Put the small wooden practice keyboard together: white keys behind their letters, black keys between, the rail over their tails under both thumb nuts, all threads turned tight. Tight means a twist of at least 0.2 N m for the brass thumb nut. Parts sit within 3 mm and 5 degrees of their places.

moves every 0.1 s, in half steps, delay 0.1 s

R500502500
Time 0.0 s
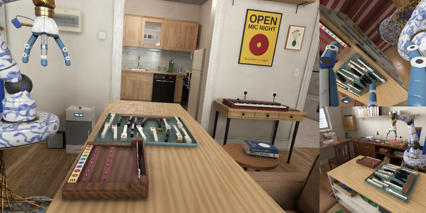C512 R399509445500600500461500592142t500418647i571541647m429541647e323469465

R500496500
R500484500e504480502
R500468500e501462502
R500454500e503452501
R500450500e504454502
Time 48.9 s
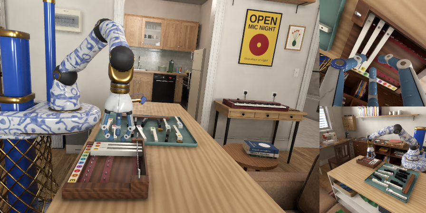C512 R472562416498600508512508401030t500475647i519511646m481511646e443476480

R545482597495566503500m499500500e512474590
R552496611495586503500e513480598
R554500615493598505500
R552502614495602503500
R553502612495604503500
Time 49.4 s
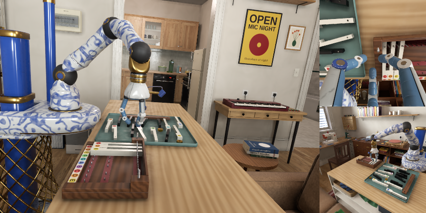C512 R485557443499600504446503416030t500476647i520511646m480511646e445470503

R552502614496604502500
R554506615494600500500
R550514607496580499500e505522589
R544526593497556500500e507528572
R530546563500530500500e509526545
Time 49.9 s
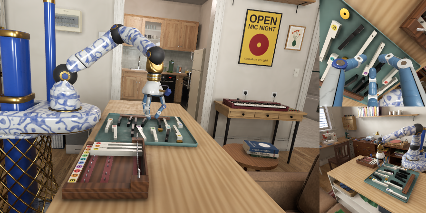C512 R498559472500600500401500483030t500477647i520511646m480511646e447473528

R517558533
R507556514
R502546504
R498526499
R498510499
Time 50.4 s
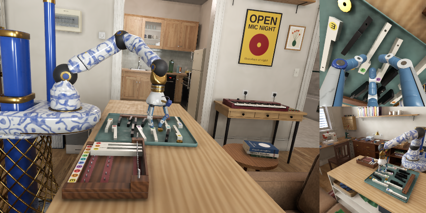C512 R501571479499600500400499491030t500477647i520511646m480511646e450480534

hold
hold
R501518498498500499500
R503534497498498499500
R503540497
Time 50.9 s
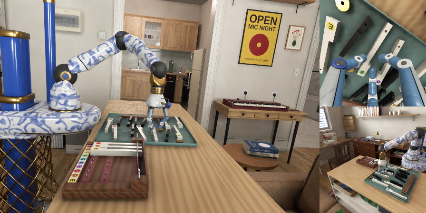C512 R501574479500600500400500491030t500477647i520511646m480511646e451481534

R501536498
R498526499
R499518502
R500510500
hold
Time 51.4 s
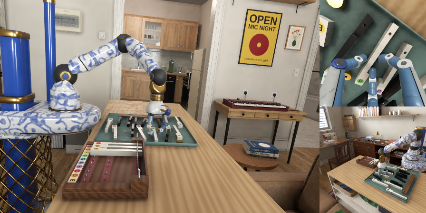C512 R502581479500600500400500490030t500477647i520511646m480511646e453484534

hold
Rt500504499i498499500m502499500
Rt500506499i496498500m504498500
hold
Rt500505500i496498500m504498500
Rt500504500i496498500m504498500
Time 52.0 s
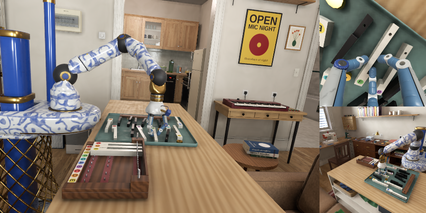C512 R502581478500600500400500490023t500482646i517510646m483510646e454484534

Rt500499500i496498500m504498500
Ri496497500m499500500
Ri496497500m499500500
Ri495497500
Rt500504499i497498498m505497498
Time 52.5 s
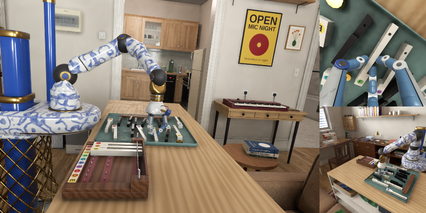C512 R502581478500600500400500490019t500481647i513508647m485509647e453484534

Rt500507497i495496496m509495496
hold
Rt500506498m505496498
R500496500i497496498m501497499
R500490500
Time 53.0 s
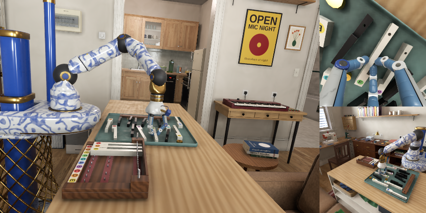C512 R502581478500600500400500490012t500482646i510507645m490507645e454484534

R500478500i498495498m500496499
R500468500
R500460500
R498460499i496497498m504497498
R500474500
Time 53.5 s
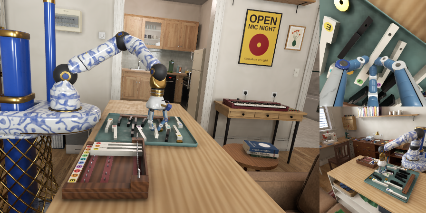C512 R502574478500600500400500490012t500482647i510507645m490507645e451481534

hold
R500502500
hold
hold
hold
R500482500
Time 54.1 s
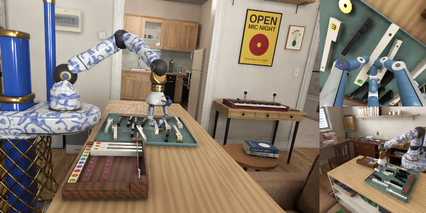C512 R501570478500600500400500490011t500482647i508507645m491507645e450479534

R498462493
R486444470500494500500e485476487
R474442441502484501500
R461458411504454501500
R451486389506424502500
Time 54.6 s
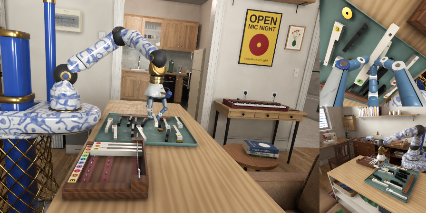C512 R499560472500600500401500485011t500482647i508507645m491507645e447475531

R447500378507404504500
R447502378507396501500
R447502378508392499500e492500393
R446500376510394498500e491510391
R449502376511398496500e486518390
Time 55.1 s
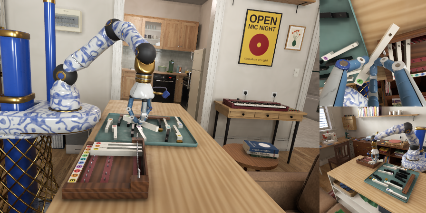C512 R486557441497600505445503417011t500482647i508507645m491507645e447472504

R449506379510406495500e484524393
R456520398505434497500i498495498m502496498
R463534420503464497500
R478540452
R490540478i497497498m502497499
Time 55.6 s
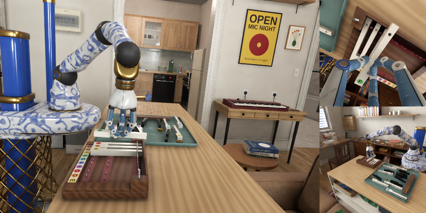C512 R474561413495599510511511401011t500482647i508507645m491507645e444480478

R498526493
hold
hold
R500502503
hold
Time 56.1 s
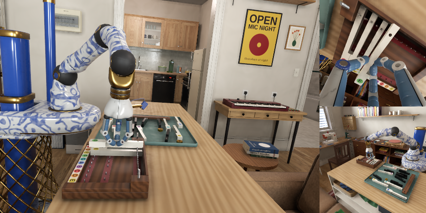C512 R473566410495599510512510401011t500482647i508507645m491507645e445482475

R500502500499498502500
R500504500499496504500
R502508501499496504500
R503510500500498503500
R500510500
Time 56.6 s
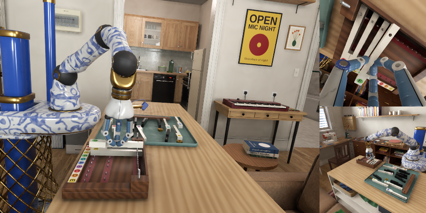C512 R473567410493599509514510401011t500482647i508507645m491507645e445483475

R498510499
R500512500
R500512500
R499514502
R499516502
